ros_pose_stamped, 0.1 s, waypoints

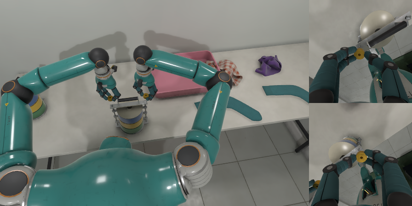R 433 -147 247, -1 -1 -100, -56 -83 1, 17, tips 0 -17 145, 12 17 146, -12 17 146. L 435 11 256, 2 -1 -100, -58 -81 0, 17, tips 0 17 145, 12 -17 147, -12 -17 146. Base. Camera -156 -99 987, 58 -9 -81, -15 -99 0
right_pose: {position: {x: 0.4330, y: -0.1466, z: 0.2466}, orientation: {x: 0.957, y: -0.290, z: -0.003, w: 0.004}}
right_gripper: {position: 0.0170}
right_thumb: {thumb_x: 0.0000, thumb_y: -0.0172, thumb_z: 0.1448}
right_index: {index_x: 0.0115, index_y: 0.0171, index_z: 0.1465}
right_middle: {middle_x: -0.0115, middle_y: 0.0169, middle_z: 0.1460}
left_pose: {position: {x: 0.4349, y: 0.0113, z: 0.2562}, orientation: {x: 0.952, y: -0.306, z: 0.009, w: 0.003}}
left_gripper: {position: 0.0166}
left_thumb: {thumb_x: 0.0000, thumb_y: 0.0168, thumb_z: 0.1452}
left_index: {index_x: 0.0115, index_y: -0.0170, index_z: 0.1466}
left_middle: {middle_x: -0.0115, middle_y: -0.0167, middle_z: 0.1461}
base: {forward: 0.0000, left: 0.0000, turn_left: 0.000}

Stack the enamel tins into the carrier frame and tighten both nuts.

right_pose: {position: {x: 0.4318, y: -0.1412, z: 0.2456}, orientation: {x: 0.953, y: -0.302, z: -0.003, w: -0.001}}
right_gripper: {position: 0.0027}
right_thumb: {thumb_x: 0.0000, thumb_y: -0.0053, thumb_z: 0.1400}
right_index: {index_x: 0.0115, index_y: 0.0077, index_z: 0.1431}
right_middle: {middle_x: -0.0115, middle_y: 0.0087, middle_z: 0.1430}
left_pose: {position: {x: 0.4347, y: 0.0109, z: 0.2556}, orientation: {x: 0.952, y: -0.306, z: 0.009, w: 0.003}}
left_gripper: {position: 0.0017}
left_thumb: {thumb_x: 0.0000, thumb_y: 0.0052, thumb_z: 0.1403}
left_index: {index_x: 0.0115, index_y: -0.0062, index_z: 0.1427}
left_middle: {middle_x: -0.0115, middle_y: -0.0077, middle_z: 0.1431}
base: {forward: 0.0002, left: 0.0002, turn_left: -0.001}
